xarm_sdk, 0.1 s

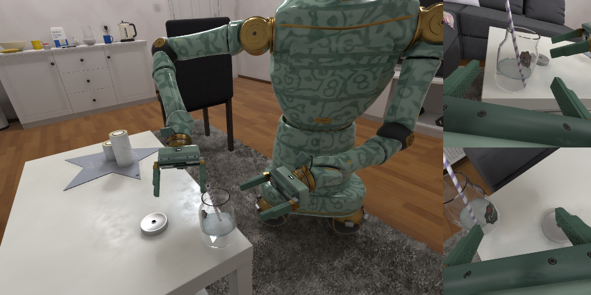R 583 -407 559, 79 21 -58, 26 -97 -1, 110. L 584 -212 550, 51 -85 -14, -86 -51 0, 110. Camera 1059 -164 944, -86 -22 -46, -21 97 -6
right.set_servo_cartesian([582.6, -406.8, 558.5, -179.5, -54.7, 14.7])
right.set_gripper_position(850)
left.set_servo_cartesian([584.1, -211.9, 549.8, -179.9, -81.9, -59.3])
left.set_gripper_position(847)

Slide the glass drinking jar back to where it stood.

right.set_servo_cartesian([572.6, -386.6, 558.9, -179.4, -60.6, 19.5])
left.set_servo_cartesian([584.2, -212.0, 549.6, -181.0, -82.0, -58.3])
left.set_gripper_position(850)
